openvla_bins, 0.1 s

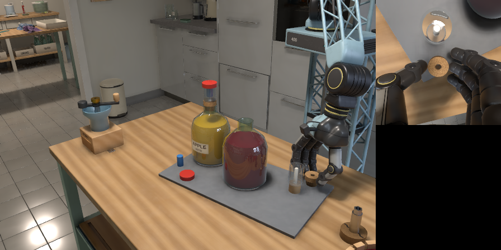R 361 136 983, -18 91 37, -34 -41 84, 42, tips 0 -34 176, 30 31 178, 0 31 178, -30 31 178. Camera 600, -5 -91 -42

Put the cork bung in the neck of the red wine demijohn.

128 128 128 128 128 128 63 128 128 129 128 127 128 128 127 128 128 127 128
